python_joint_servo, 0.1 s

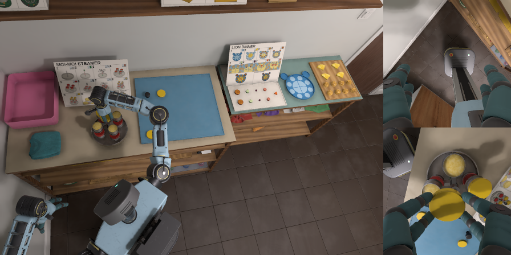R joints 119 56 -110 83 105 -97 47, 513 -346 241, -1 -1 -100, 93 -37 -1, 43, tips 19 -29 131, 19 30 131, -19 30 131, -19 -29 131. L joints 144 53 -104 119 -48 101 -24, 328 178 348, 0 0 -100, 0 -100 0, 112, tips 19 66 131, 19 -66 131, -19 -66 131, -19 66 131. Torso joints 657. Base. Camera -115 73 1607, 14 -43 -89, -82 -55 14
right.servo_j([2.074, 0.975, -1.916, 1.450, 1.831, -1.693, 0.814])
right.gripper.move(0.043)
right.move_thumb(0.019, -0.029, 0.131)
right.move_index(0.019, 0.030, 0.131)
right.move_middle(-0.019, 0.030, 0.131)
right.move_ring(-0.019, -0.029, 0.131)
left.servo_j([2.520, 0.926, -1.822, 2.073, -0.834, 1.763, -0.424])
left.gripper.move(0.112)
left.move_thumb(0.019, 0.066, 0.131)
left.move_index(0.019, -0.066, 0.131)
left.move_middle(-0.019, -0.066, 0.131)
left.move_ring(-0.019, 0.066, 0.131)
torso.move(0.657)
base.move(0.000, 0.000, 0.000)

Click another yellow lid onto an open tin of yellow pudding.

right.servo_j([2.037, 0.828, -1.879, 1.294, 1.857, -1.696, 0.729])
right.gripper.move(0.028)
right.move_thumb(0.018, -0.024, 0.129)
right.move_index(0.019, 0.021, 0.129)
right.move_middle(-0.019, 0.022, 0.129)
right.move_ring(-0.019, -0.023, 0.130)
left.servo_j([2.521, 0.927, -1.821, 2.074, -0.831, 1.763, -0.423])
